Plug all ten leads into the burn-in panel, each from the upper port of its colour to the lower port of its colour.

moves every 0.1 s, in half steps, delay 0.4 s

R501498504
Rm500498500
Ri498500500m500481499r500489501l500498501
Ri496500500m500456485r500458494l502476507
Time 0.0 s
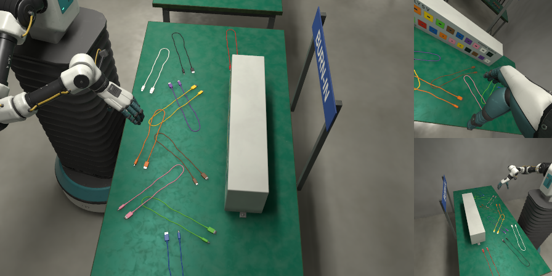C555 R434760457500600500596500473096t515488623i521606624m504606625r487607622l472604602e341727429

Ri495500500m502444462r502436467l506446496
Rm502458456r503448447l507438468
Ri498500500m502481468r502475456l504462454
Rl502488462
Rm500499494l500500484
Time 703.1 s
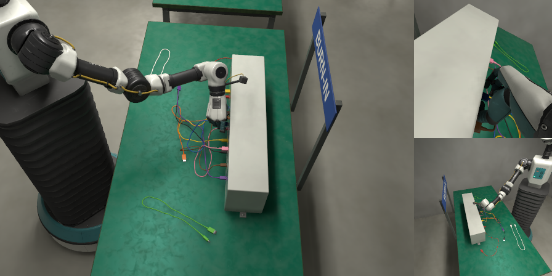C555 R524804479524597498484502401017t516524607i517569608m507544569r490541561l478540556e439750481

Rr500500502l501500501
hold
R496498501r500499501
Rl500499501
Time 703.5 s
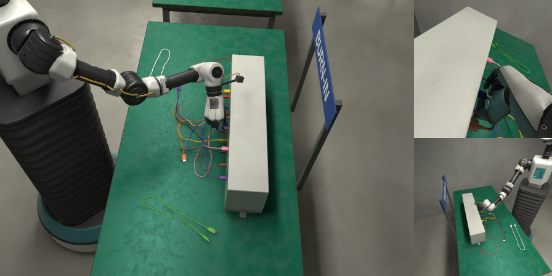C555 R522804479529596496486500401013t518527606i517568608m506543574r490541564l478540558e437753480

hold
R498496500
R500498502
Rt500505500i501495500
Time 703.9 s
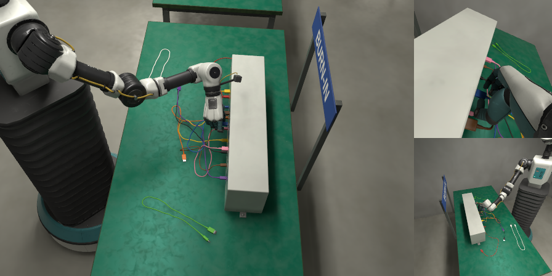C555 R522805479530595496486500401013t518527606i517567608m507543574r490540566l479540559e435755479

hold
Ri501495500
Ri500495500
Rt500497500i500495500
Rt500496500i500495500
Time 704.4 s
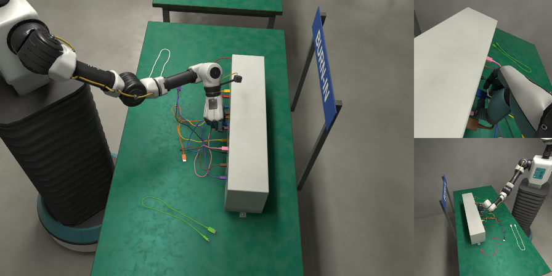C555 R522805479530595496486500401012t518528606i517566608m507543574r490540566l478539560e435754480

R498496500t501506497i501494496m500500499r500500499l500500499
Rt502515493i503488492m500500497r500500497l501500497
Rt502521489i504484488
Rt502518491m500500497r500500497l501501497
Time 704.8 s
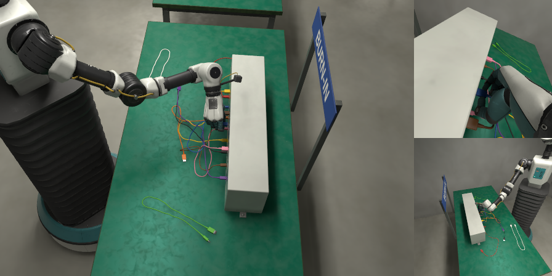C555 R522805479530595496486500401006t517530607i518559608m507543574r490540566l478539560e435754480

Rt502519490i501482489m500500497r500500497l501501497
Rm500500497
Rt503519489m500500497r500500497l500500498
Ri503482489m500500497r500500497l500500498
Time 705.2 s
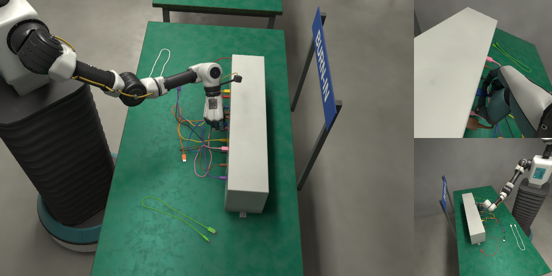C555 R522805479530595496486500401003t518533606i520557607m507543571r490540563l479539557e435754480

hold
Rm500500497r500501498l500501498
R500496498500498500500
R502494498500496500500
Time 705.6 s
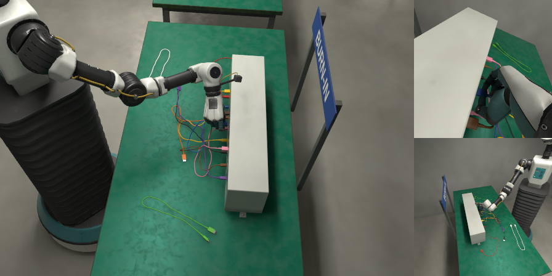C555 R522805479530595496486500401002t517533606i519558607m507543567r490540560l479540554e435754480

R504494497500500500500m500501499r499501499l500501499
R506492497500506500500
R508492499500502500500
R510494499500496498500m500501499r500501499
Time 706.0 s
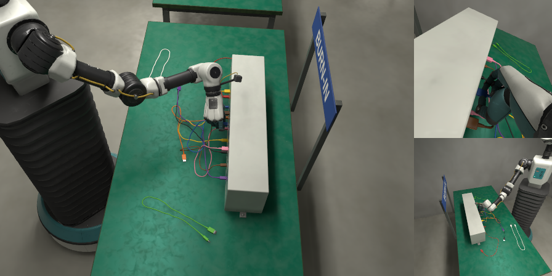C555 R522805479530595496487500401002t517533606i519558607m507543564r490541558l479541552e435754480

R510494499500498498500
R510492501500504498500
R512492500500502500500
R514494500500498500500
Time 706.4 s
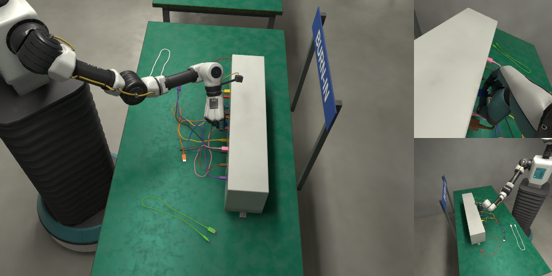C555 R523805479529595496487500401002t516534606i519558607m507544563r490541557l478542551e436753480

hold
hold
hold
R507494503502502498500
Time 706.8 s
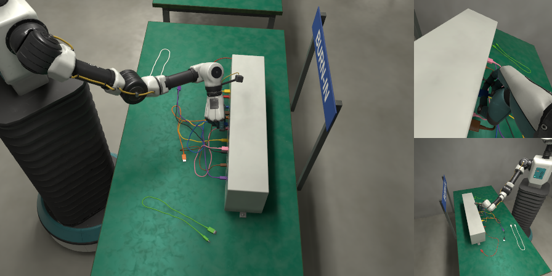C555 R523805479530595495486499401002t515535605i519558608m507545563r490542556l478542551e437753481

R501494506502504498500
R499494506506506499500
R499496506508508499500t508517490r500501499
R501496504498504500500
R503496504486498502500
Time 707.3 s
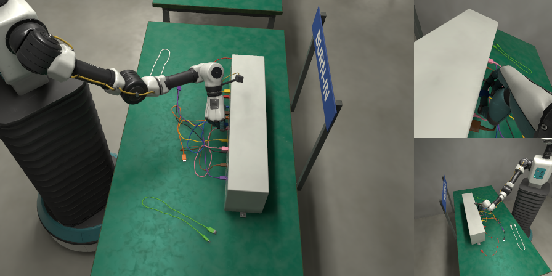C555 R523805479530595496486500401002t514535605i519558608m507545563r490542556l478542551e437753480

R504496501496494501500
R504496497510492499500
R503492495504494497500
R504490497490498499500
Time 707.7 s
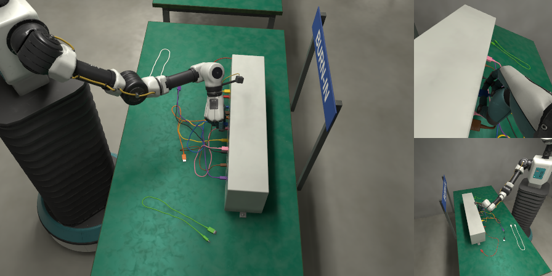C555 R523805479530595496482502402002t516534606i519558608m507545563r490543556l478542551e437753481

R504490501496504501500
R505492503510508499500
hold
R504492499500500498500
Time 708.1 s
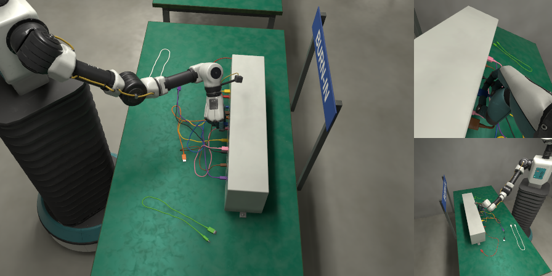C555 R523805479530595497487501401003t517534606i519558608m507545563r490543556l478542551e436754480

hold
hold
R504492501498500500500
hold
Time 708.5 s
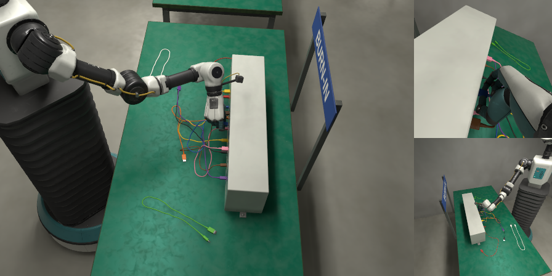C555 R523805480530595497483502401003t517534606i519558608m507545563r490543556l478542551e437753480

hold
hold
R506492499506500497500
hold
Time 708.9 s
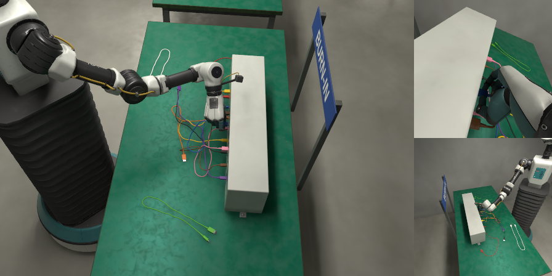C555 R523805480530595495484500401003t517534606i519558608m507545563r490543556l478542551e437752481

R508492499500502498500
R508494501492502501500
R508492501498500500500
R510490499506498499500
